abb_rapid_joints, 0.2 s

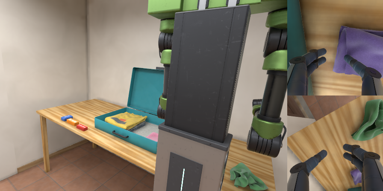R joints -3 -11 119 -16 -66 -156, 471 -228 202, 9 0 -100, -94 34 -8, 38, tips 0 -28 146, 12 27 146, -12 27 146. L joints 6 -2 86 36 -90 79, 441 206 45, 1 7 -100, -5 -100 -7, 42, tips 0 30 146, 12 -29 147, -12 -29 147. Torso joints 760. Base. Camera -706 -159 636, 80 55 -23, 57 -82 6
T_ROB_R: MoveAbsJ [-2.9,-10.8,119.4,-15.7,-66.4,-156.0], vmax, fine, tool0;
T_ROB_R: g_MoveTo 37.6;
T_ROB_R: Set_thumb [0.0,-27.9,145.6];
T_ROB_R: Set_index [11.5,27.0,146.3];
T_ROB_R: Set_middle [-11.5,26.7,146.5];
T_ROB_L: MoveAbsJ [6.5,-1.6,85.7,35.7,-90.4,78.9], vmax, fine, tool0;
T_ROB_L: g_MoveTo 42.2;
T_ROB_L: Set_thumb [0.0,30.2,145.6];
T_ROB_L: Set_index [11.5,-29.0,146.7];
T_ROB_L: Set_middle [-11.5,-29.1,146.8];
Set_torso [759.9];
Set_base [0.0,0.0,0.0];

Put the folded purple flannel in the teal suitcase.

T_ROB_R: g_MoveTo 37.7;
T_ROB_R: Set_thumb [0.0,-27.1,145.5];
T_ROB_R: Set_index [11.5,26.7,146.2];
T_ROB_R: Set_middle [-11.5,26.9,146.4];
T_ROB_L: MoveAbsJ [6.9,-2.0,88.7,35.6,-92.7,80.1], vmax, fine, tool0;
T_ROB_L: g_MoveTo 43.9;
T_ROB_L: Set_thumb [0.0,30.9,145.6];
T_ROB_L: Set_index [11.5,-29.5,146.7];
T_ROB_L: Set_middle [-11.5,-30.1,146.9];
Set_base [0.1,0.0,0.0];
